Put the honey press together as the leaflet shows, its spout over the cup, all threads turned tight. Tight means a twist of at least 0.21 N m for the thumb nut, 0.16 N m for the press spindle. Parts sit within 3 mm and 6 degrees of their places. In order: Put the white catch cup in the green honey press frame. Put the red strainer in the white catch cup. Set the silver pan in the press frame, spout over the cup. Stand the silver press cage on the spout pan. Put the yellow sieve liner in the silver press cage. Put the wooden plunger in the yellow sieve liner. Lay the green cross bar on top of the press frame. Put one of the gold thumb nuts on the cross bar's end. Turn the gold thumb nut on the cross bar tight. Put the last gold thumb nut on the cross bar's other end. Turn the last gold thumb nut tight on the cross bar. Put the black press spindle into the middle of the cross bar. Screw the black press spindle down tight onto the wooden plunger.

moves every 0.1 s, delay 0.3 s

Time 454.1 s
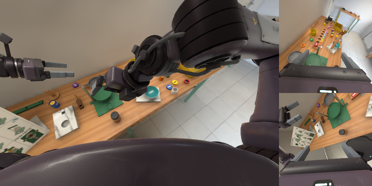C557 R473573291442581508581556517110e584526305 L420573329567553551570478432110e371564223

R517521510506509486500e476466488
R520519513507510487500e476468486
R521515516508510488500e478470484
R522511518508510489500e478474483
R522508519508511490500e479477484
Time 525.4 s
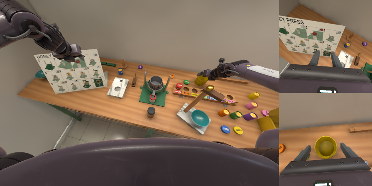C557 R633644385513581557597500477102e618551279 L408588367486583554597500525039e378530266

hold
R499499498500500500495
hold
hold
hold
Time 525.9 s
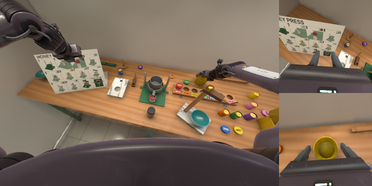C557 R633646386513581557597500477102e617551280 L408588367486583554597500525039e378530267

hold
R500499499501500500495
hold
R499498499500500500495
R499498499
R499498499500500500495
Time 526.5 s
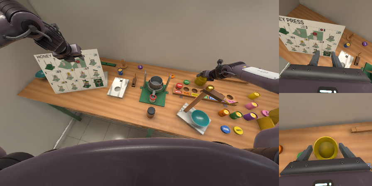C557 R633646386513581557597500477092e618551280 L408588367486583554597500525039e378530267

hold
R499499499500500500495
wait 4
R500491498
R498481498
R489469497501500500500
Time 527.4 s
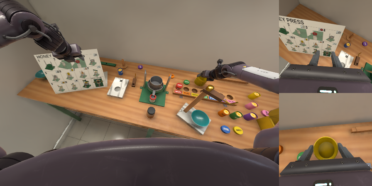C557 R633646386513581557597500477083e617551280 L408588367486583554597500525039e378530267

R478461495502499499500
R470458493502499499500
R464459492502499500500
R462460493503499500500
R463461493503499499500
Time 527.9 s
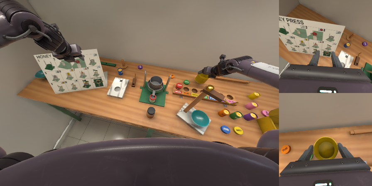C557 R627632385513580559598500478083e622546273 L408588367486583554597500525039e378530266

R463461493503499499500
R462461493503499500500
R462461492502499500500e497488504
R462462492502498499500e495486508
R460464492502498499500e494487509
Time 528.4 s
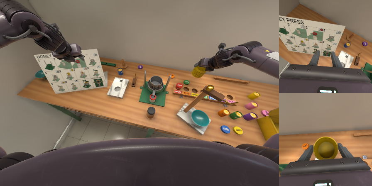C557 R606610381513576563598500480083e624542267 L408588367486583554597500525039e378530267

R457468491502499500500e492487513
R454473491502499501500e489487518
R451477491502498501500e486485521
R450483489e483484523
R449487489501499501500e480484525
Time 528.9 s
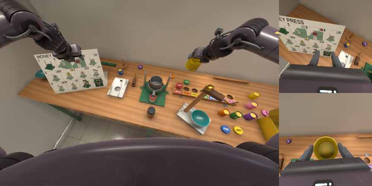C557 R584591377512573567598500482083e621535272 L408588367486583554597500525039e378530267

R448493489501498501500e477485527
R447497489500498501500e474485528
R448504488499498501500e470487529
R450512488498498501500
R456523490496498501500
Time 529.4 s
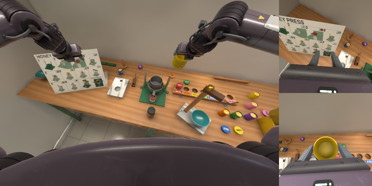C557 R556584371509572569599502485083e610526285 L408588367486583554597500525039e378530267

R464534491495498501500
R476543493494499500500
R488545495493499499500
R496535496495499499500e490511510
R500522497497499500500
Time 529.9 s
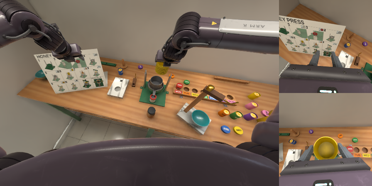C557 R532596366506577564599502488083e595527299 L408588367486583554597500525039e379530267

R501509498
hold
hold
hold
R501499499
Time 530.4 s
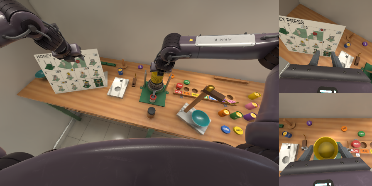C557 R530610365506581558599500489083e592531302 L408588366486583554597500525039e378530266

hold
R502499498
R503499498
hold
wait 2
R500502499
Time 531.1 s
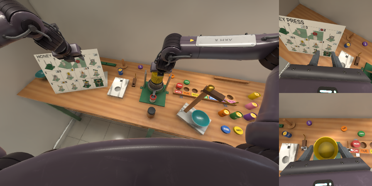C557 R530610365506581558599500490083e593531301 L408588367486583554597500525039e378530267

R500504498
R501506498
R501507498
R501508499
R501510499
R501515499
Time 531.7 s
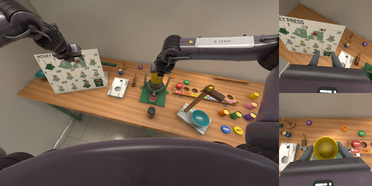C557 R530613365506581558599500490083e593532302 L408588367486583554597500525039e378530266

R501519499
R500521499
R501520498
R501515498
R501510499500500500500
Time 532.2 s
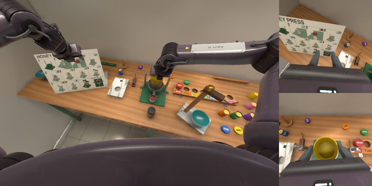C557 R530621365506581558599500489083e592537303 L408588367486583554597500525039e378530267

R501507499
R501505499
R500503499
hold
hold
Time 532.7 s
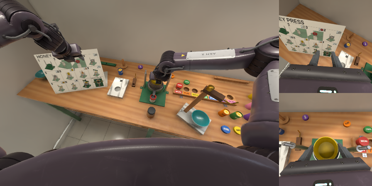C557 R530628365506581558599500489083e591540304 L408588367486583554597500525039e378530266

R501501498500500500510
hold
hold
hold
hold
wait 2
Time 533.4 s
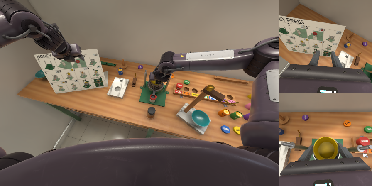C557 R530629365506581559599500489091e591540304 L408588367486583554597500525039e378530267

hold
R500493495
R500488489500499500495
R502489477499496500500e510492493
R505493465499492500500e519492487
R506500457499488500500
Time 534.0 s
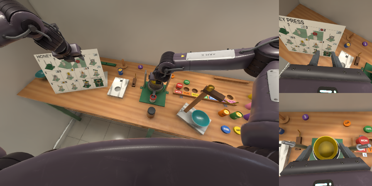C557 R530626363506581558600500490093e592539303 L408588367486583554597500525039e378530266

R508506454499486500495
R508508455498486500500
R507508460498487500495
R504505471499491500500
R502503481499495500495
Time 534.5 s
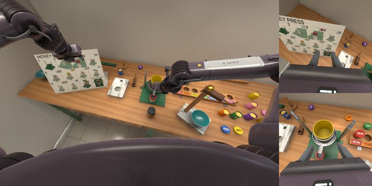C557 R533627341493582556599500512083e606539293 L408588367486583554597500525039e378530267

R501501491
R501500497500499500495
hold
R501500499500500500495
hold
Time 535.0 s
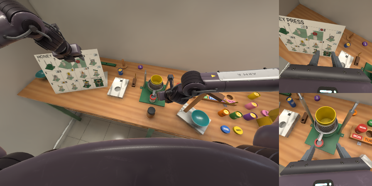C557 R534629332488583555598500522068e613541287 L408589367486583554597500525039e378530267

R500500499500500500495
B500501499
R500499499500500500495 B501505494
B502511485
R499499499500500500495 L499500499 B503518473
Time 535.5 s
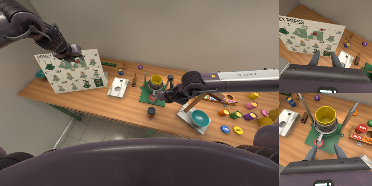C557 R534629332488583555598500522058e612541287 L408589367486583554597500525039e378530267

B504525462
B506532453
B507538445
B508542437
B510545431
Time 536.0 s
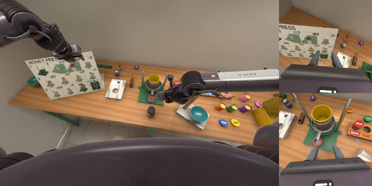C557 R534629332488583554598500522048e612541287 L408588367486583554597500525039e377530267

B511548427
B511550425
B511551424
B511551423
B510549425
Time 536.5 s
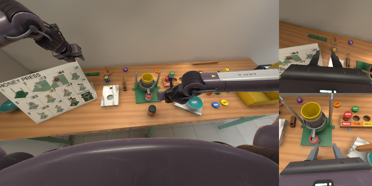C557 R534629332488583554598500522048e612541287 L408589367486583554597500525039e378530267

B510546430
B509543436
B508539442
B506533450
B505526460
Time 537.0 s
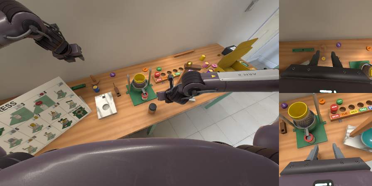C557 R534629332488583554598500522048e613541287 L408589367486583554597500525039e379530267

B503520469
B502513480
B501506491
hold
hold
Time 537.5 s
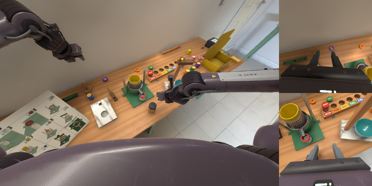C557 R535629332488583554598500522048e613541287 L409589367486583554597500525039e379530267

R501495499 L498505497500499500500
R500490499 L494513496499497500500
R500483499 L489525494499494499500
R500478499 L484535493499492499500
R500481498 L481541491498491499500
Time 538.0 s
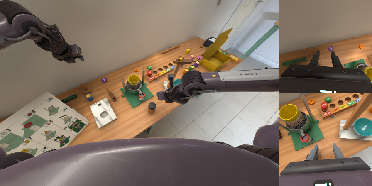C557 R534627332488583554598500522048e612540287 L407592366485583553596500527039e377531267

R501487499500501500500 L481543490498491499500
R501493499 L481544490499491500500
L481543490499490500500e501509505
L482541490498490499500
R501500499 L484537492498492499500
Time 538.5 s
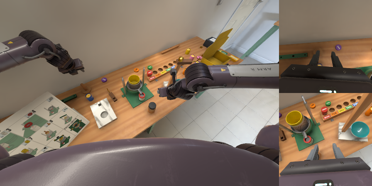C557 R535619332488583554598500521048e613536285 L397614362478585548590500543039e376539266

L488528493499494500500
L493517495500496500500
L498506497
hold
hold
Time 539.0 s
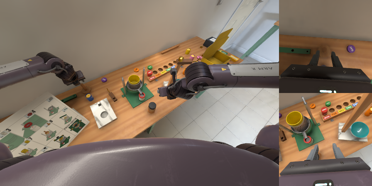C557 R535619332488583554598500521048e613536285 L389632358472586542583500555039e376543267

L501499499
hold
L499503501
L498507502
L497513504
L496518506
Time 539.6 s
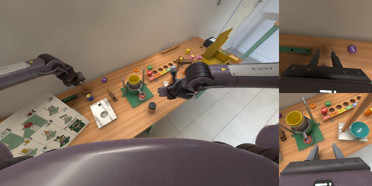C557 R535619332488583554598500521048e613536285 L389633358472586542583500555039e376543268

L496519506
L497518505
L497514504
L498509502
L500504500
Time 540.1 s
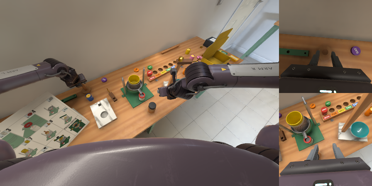C557 R535619332488583554598500521048e613536285 L387642362472587542583500555039e378547272

hold
L500499499
L500499499500500500494
hold
hold
hold
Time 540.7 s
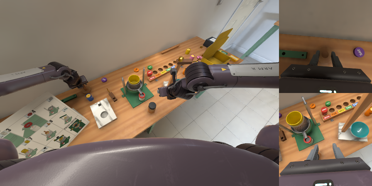C557 R535619332488583554598500521048e613536285 L386646363472587542583500555039e379548273

hold
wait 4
L501499499500500500494
hold
L501499499500500500494
hold
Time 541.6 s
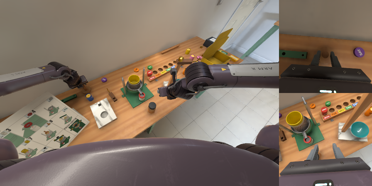C557 R535619332488583554598500521048e613536285 L386646363472587542583500555027e379548273

L500499499500500500494
hold
L500499499500500500494
hold
hold
hold
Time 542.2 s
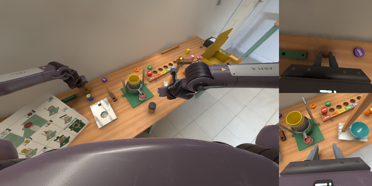C557 R535619332488583554598500521048e613536285 L386646363472587542583500555021e379548273

hold
L501499499
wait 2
L501491499
L503481499
L512469500501501500500e500488499
L523461500502502501500e501486499
L532459500503503501500e503486504
L537461500503504501500
L539461500502504500500
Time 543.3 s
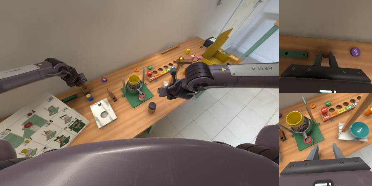C557 R535619332488583554598500521048e613536285 L389636363473586543584499554021e379543271

L539461501502503500500
L538461501503503500500
L538461500503504501500
L540462500503504500500
L541464500503504500500e518479516
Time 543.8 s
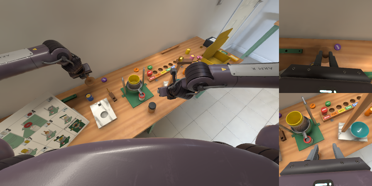C557 R535619332488583554598500521048e613536285 L409615364475584549587498548021e381536275

L544467500502504500500e525470518
L547472500501504500500e532465518
L550478499500504501500e537466518
L551483499499505501500e539472518
L552490499498505500500e539482519
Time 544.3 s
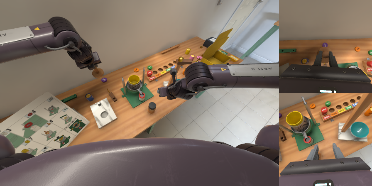C557 R535619332488583554598500521048e613537285 L432596365479581555591496541021e393522283

L553497499497505499500e542486519
L553502498496505500500e545488517
L553504498496505500500e545494517
L552509498497505500500e543503517
L549515499497505500500e541509516
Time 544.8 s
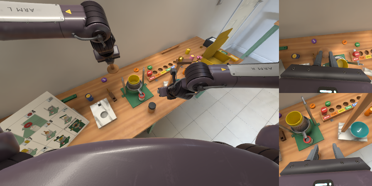C557 R534619332488583554598500521048e613537285 L461590365483583553594498533021e415511292

L538527499497504500500
L526535498498504499500
L512531498499503499500
L502521499
L498510498
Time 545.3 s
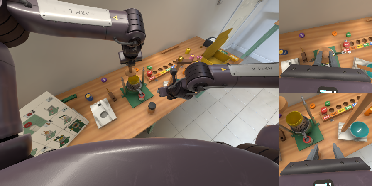C557 R534619332488583554598500521048e612536285 L486600365487586549597501525021e434516301

hold
hold
hold
hold
hold
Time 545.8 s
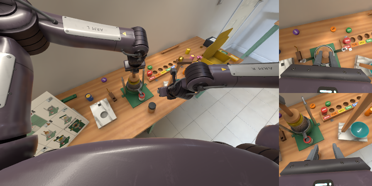C557 R534619332488583554598500521048e613536285 L488608365488587548597500523021e435519302

L498499499
L497499499
hold
hold
hold
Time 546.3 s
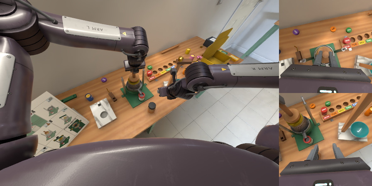C557 R534619332488583554598500521048e612536285 L488608365488587548597500523021e435519302

L499502498
L499505498
L499507498
L499508498501500500500
L498512498
L498516498
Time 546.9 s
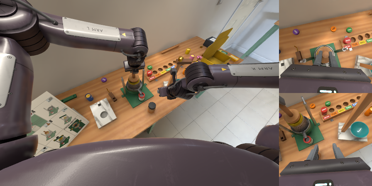C557 R534619332488583554598500521048e612536285 L488610365488587548597500523021e435520302

L499518499
L499520499
L499520499
L499519499e507510504
L499514498
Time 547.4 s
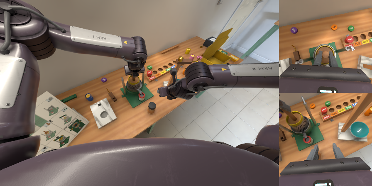C557 R534619332488583554598500521048e612536285 L488618364488586549597500523021e436525304

L499510498
L499507498
L499505499
hold
hold
